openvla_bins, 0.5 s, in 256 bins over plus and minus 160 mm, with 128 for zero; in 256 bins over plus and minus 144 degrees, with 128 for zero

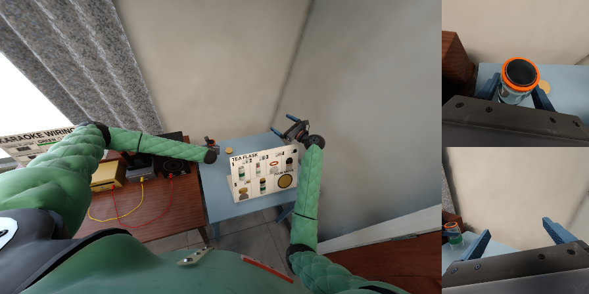R 340 -139 840, -55 -58 60, 77 -63 8, 110. L -63 -4 1006, 0 -26 97, 100 0 0, 63. Base. Camera 1657, 0 -66 -75

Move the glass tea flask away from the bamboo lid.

128 128 128 128 128 128 255 127 129 130 128 128 128 120 128 128 128
